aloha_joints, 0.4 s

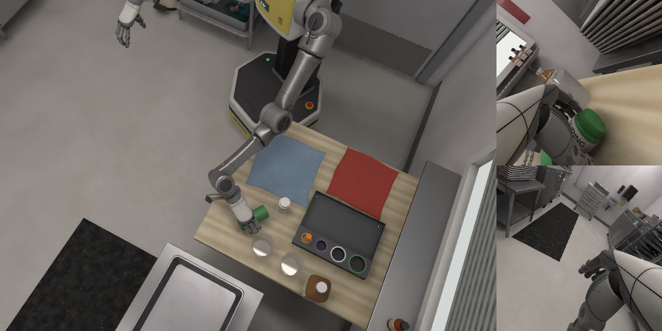R joints 28 68 -29 123 52 -67 37, 604 -340 210, 0 0 -100, 96 27 0, 104, tips 9 -10 133, 25 112 135, 6 113 135, -11 113 131. L joints 43 23 -3 38 -25 -87 79, 675 584 33, -23 20 -95, -12 -98 -18, 75, tips 11 -5 134, 25 -96 136, 7 -96 136, -11 -97 132. Torso joints 567. Base. Camera 942 833 1578, -25 -27 -93, -80 60 4
[0.746, 0.407, -0.055, 0.663, -0.439, -1.513, 1.377, 0.72, 0.011, -0.005, 0.134, 0.025, -0.096, 0.136, 0.007, -0.096, 0.136, -0.011, -0.097, 0.132, 0.480, 1.189, -0.514, 2.149, 0.912, -1.176, 0.652, 1.00, 0.009, -0.010, 0.133, 0.025, 0.112, 0.135, 0.006, 0.113, 0.135, -0.011, 0.113, 0.131, 0.567, 0.000, 0.000, 0.000]

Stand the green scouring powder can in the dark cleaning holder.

[0.744, 0.405, -0.057, 0.657, -0.439, -1.503, 1.386, 0.66, 0.012, -0.008, 0.134, 0.025, -0.092, 0.136, 0.007, -0.092, 0.136, -0.011, -0.096, 0.132, 0.480, 1.189, -0.514, 2.148, 0.912, -1.177, 0.651, 1.00, 0.009, -0.010, 0.133, 0.025, 0.112, 0.135, 0.007, 0.113, 0.135, -0.011, 0.113, 0.131, 0.567, 0.000, 0.000, 0.000]
